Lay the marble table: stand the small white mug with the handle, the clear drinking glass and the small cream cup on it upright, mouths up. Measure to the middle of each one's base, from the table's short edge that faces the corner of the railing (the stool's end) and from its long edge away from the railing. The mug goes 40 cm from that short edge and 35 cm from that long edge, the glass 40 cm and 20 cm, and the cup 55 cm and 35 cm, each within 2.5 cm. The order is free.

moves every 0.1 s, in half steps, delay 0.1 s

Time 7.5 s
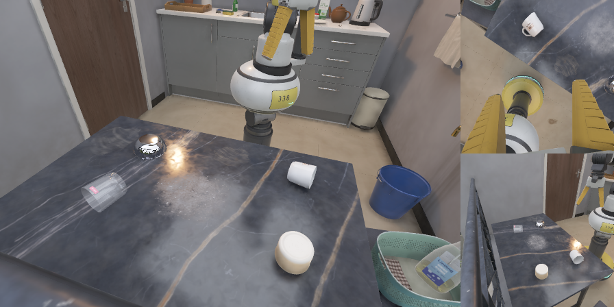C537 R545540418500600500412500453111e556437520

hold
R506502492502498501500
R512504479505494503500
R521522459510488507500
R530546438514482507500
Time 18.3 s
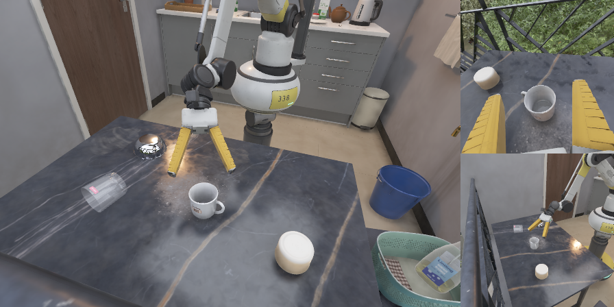C537 R491590353511554417401500487111e515476457

R424482508522524496500
R409488505523528494500
R409492505525528495500
R407498504525528495500
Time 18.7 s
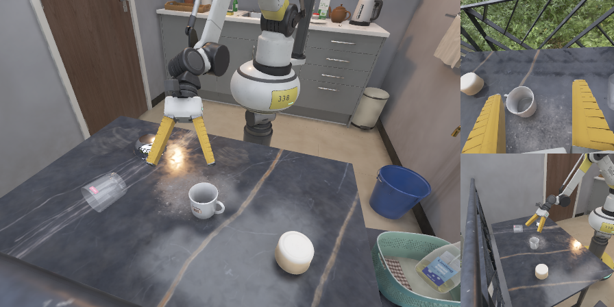C537 R477587354501566425400505503111e516471462

R407500504524528497500
R407504504524528497500
R408506502524528497500
R406512503524530497500
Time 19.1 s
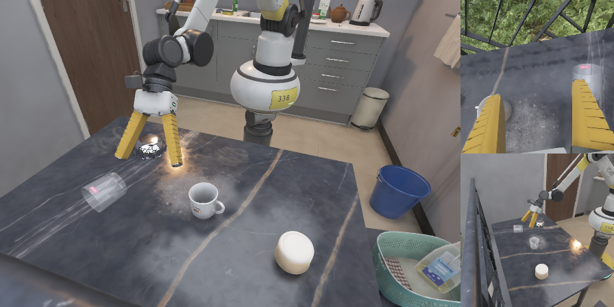C537 R458587355490578439403506523111e513472463

R408516502524528497500
R413524499524528497500
R421530499524526497500
R443532497519522496500
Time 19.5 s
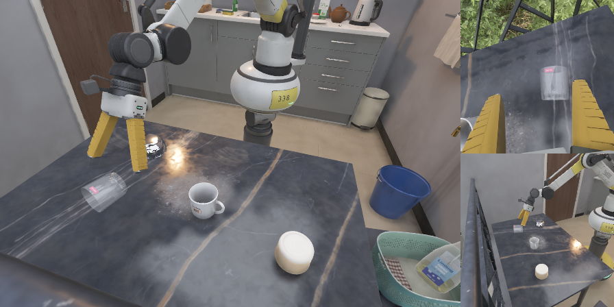C537 R439590356483588456410504543111e507481459

R470528498514518497500
R492516497
hold
R500500500502500501500
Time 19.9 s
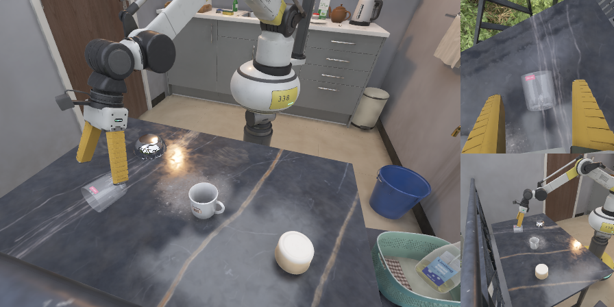C537 R431595355480593468416501554111e504491455

R500500500
hold
R500504500
R498524496
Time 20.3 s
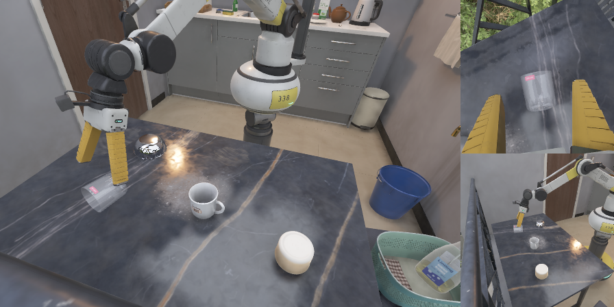C537 R431595355480593469416500554111e504491455

R494550491
R492568487
R492570487
R495554489
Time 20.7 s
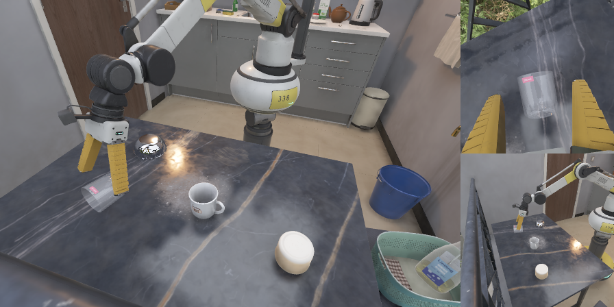C537 R430604354480593469416500554111e502498452

R497536493
R499516497
hold
R500500500
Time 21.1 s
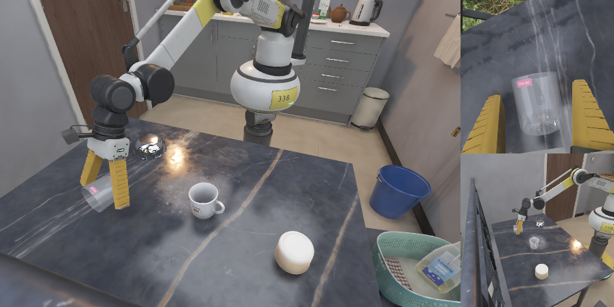C537 R429613352480593469416500554111e501506450

R500500500500498500460
R500500500500498500460
R500500500500500500460
hold
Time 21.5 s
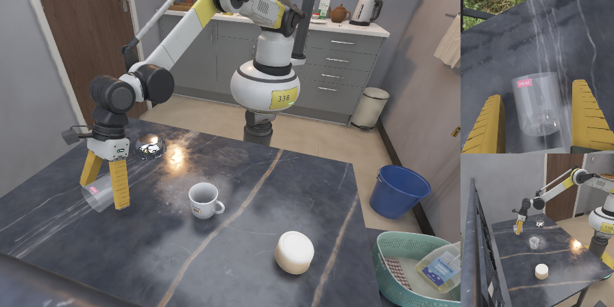C537 R429613352480593468415500553110e501506450

R500500500500500500460
R500500500500500500460
R500500500500500500460
R500500500500500500460
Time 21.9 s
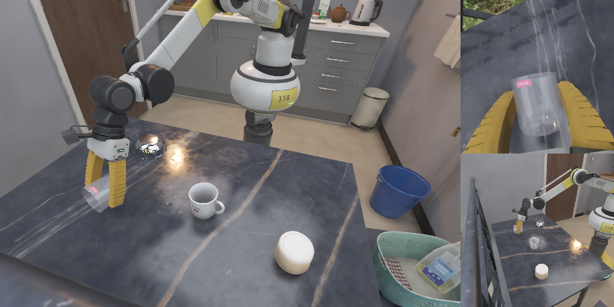C537 R429613352480593469415500553071e501506450

R500500500500500500460
hold
R500490500
R500472500
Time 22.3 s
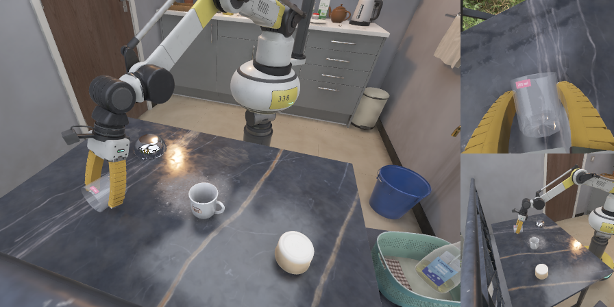C537 R429613352480593468415500553068e501506450

R500454500
R499442502
R500450500
R502472501
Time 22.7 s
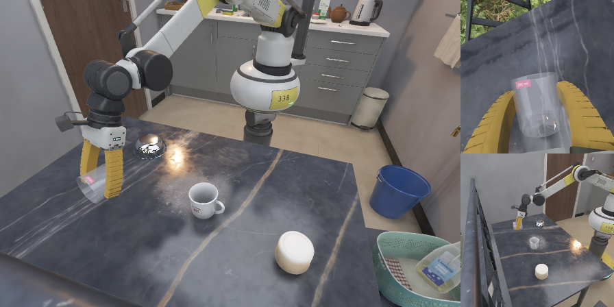C537 R429603352480593469415500553068e502501452

hold
hold
hold
R508488503500508500500
R520478506500516500500
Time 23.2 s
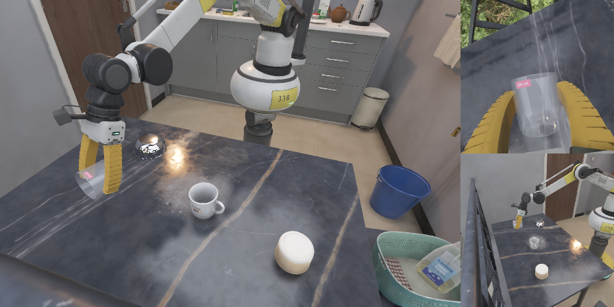C537 R429601352480593468415500553068e502498452

R545476519500524500500
R567484534500532500500
R576492545502536501500
R575500550503536499500
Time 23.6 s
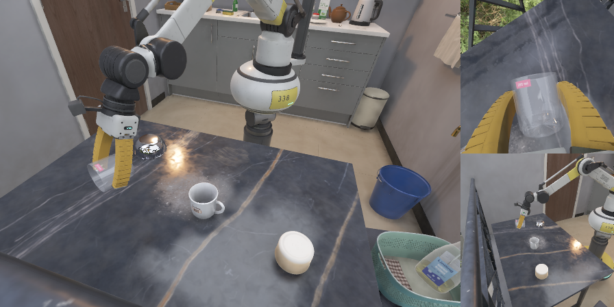C537 R437598356475592471425500567068e508488454

R572508554501536498500
R571512559501536498500
R570514561503536499500
R567520561503536499500
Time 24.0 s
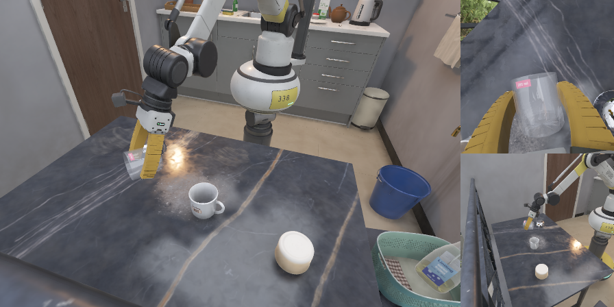C537 R452599367468592478444501583068e517478455

R566524560502536497500
R563528560502536497500
R556532553503530499500
R546536546503522499500
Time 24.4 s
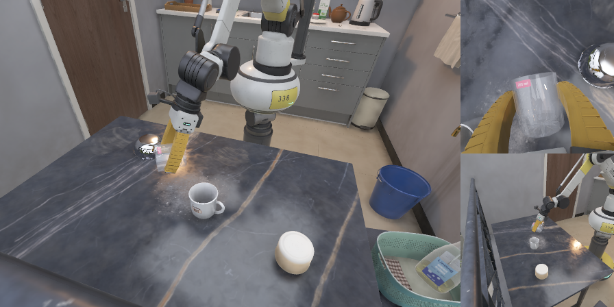C537 R466603379464592487467501594068e523473456

R532534534501512498500
R523534523
R512526511
R505518503
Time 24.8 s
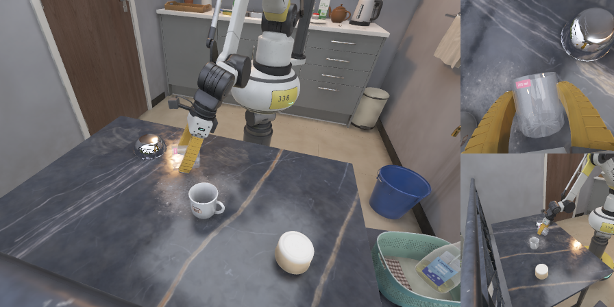C537 R474611387463592491477501597068e525475453

hold
R500502500
hold
hold
R500500500500500500539
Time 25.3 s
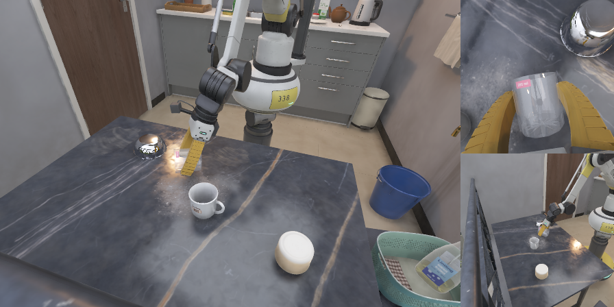C537 R474613387463593491477500597068e525476452

hold
hold
hold
hold
hold
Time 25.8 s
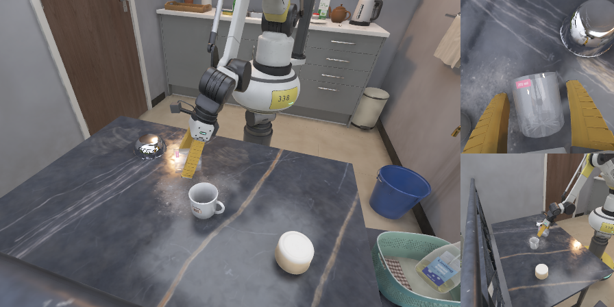C537 R474613387463593491477500597109e525476452

hold
hold
R500500500501500496500
R502500501504500488500
R503500502506500477500
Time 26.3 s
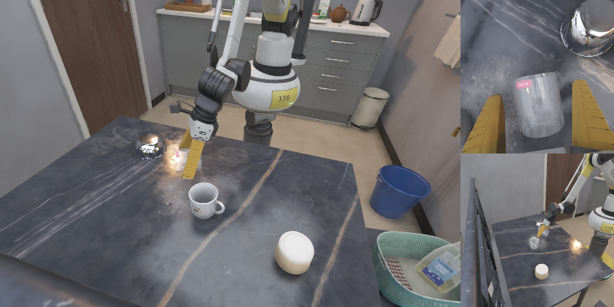C537 R474613387465593492477500597111e524476452

R506500502507500468500
R506500502509500462500
R507500500510500461500
R507500500508500460500
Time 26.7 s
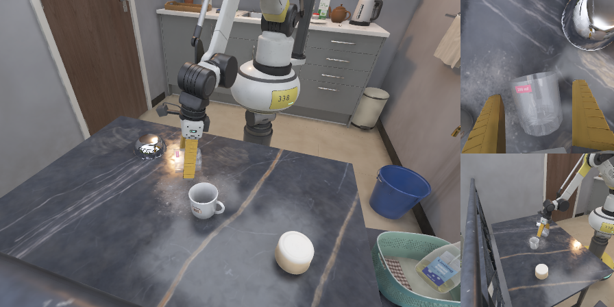C537 R476613388487599497478500597111e520477454

R506500502508500460500
R506500502508500460500
R507500500510500461500
R506500502510500461500
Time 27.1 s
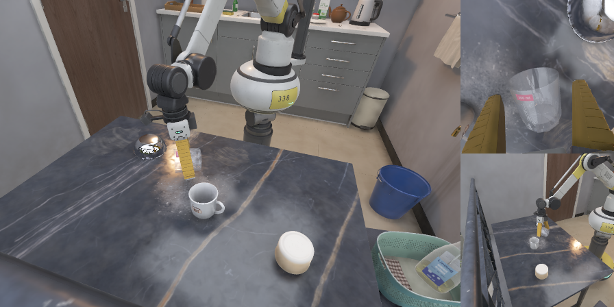C537 R477613388516599504477500597111e512483454

R506500502508500460500
R506498502508500464500
R504498501507500473500
R504500501504500483500
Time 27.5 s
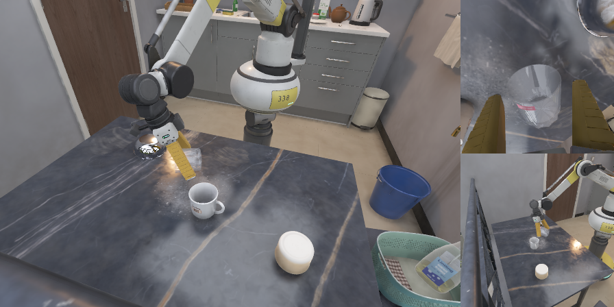C537 R478613388540591510477500597111e505493453

R502500501501500491500
hold
R500500500
hold
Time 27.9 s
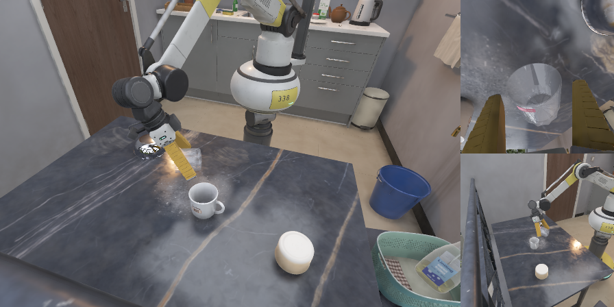C537 R479613388546588510477500597111e503497452

hold
R500500500500500500460
R500500500500500500460
R500500500500500500460
hold
R500500500500500500460
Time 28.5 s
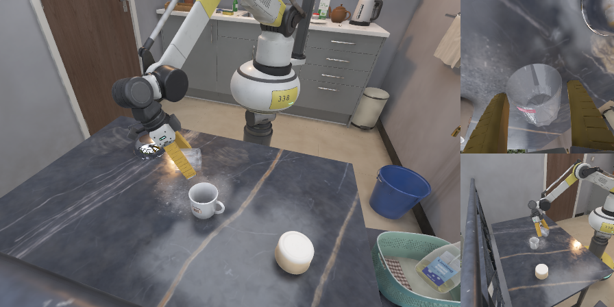C537 R479613388546588510477500597085e503497452

R500500500500500500460
R500500500500500500490
R500500500500500500490
R500496500500500500490
